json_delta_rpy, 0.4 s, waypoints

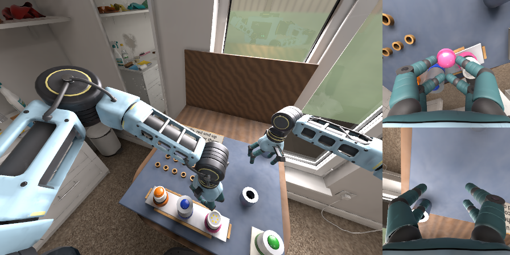R 500 -248 95, -1 1 -100, -7 100 1, 70, tips 18 -43 131, 19 43 131, -19 43 131, -19 -43 131. L 309 -15 109, 1 0 -100, -63 -78 -1, 30, tips 19 23 131, 19 -23 130, -19 -8 127, -19 7 126. Base. Camera 135 9 595, 71 9 -69, 13 -99 0

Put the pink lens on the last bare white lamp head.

{"right": {"position": {"x": 85.9, "y": -69.7, "z": -9.6}, "rotation": {"roll": -0.5, "pitch": -0.8, "yaw": 24.5}, "grip": 0.63, "thumb": {"thumb_x": 0.0, "thumb_y": -0.2, "thumb_z": 0.0}, "index": {"index_x": 0.0, "index_y": -0.1, "index_z": 0.1}, "middle": {"middle_x": 0.0, "middle_y": 1.1, "middle_z": -0.1}, "ring": {"ring_x": 0.0, "ring_y": -1.1, "ring_z": -0.1}}, "left": {"position": {"x": -68.9, "y": -24.4, "z": 1.1}, "rotation": {"roll": 0.0, "pitch": 0.5, "yaw": 0.1}, "grip": 0.14, "thumb": {"thumb_x": 0.0, "thumb_y": -10.5, "thumb_z": -2.7}, "index": {"index_x": 0.0, "index_y": 15.8, "index_z": -4.9}, "middle": {"middle_x": 0.0, "middle_y": 0.3, "middle_z": 0.0}, "ring": {"ring_x": 0.0, "ring_y": -0.5, "ring_z": -0.1}}, "base": {"forward": -0.2, "left": 0.1, "turn_left": 0.0}}
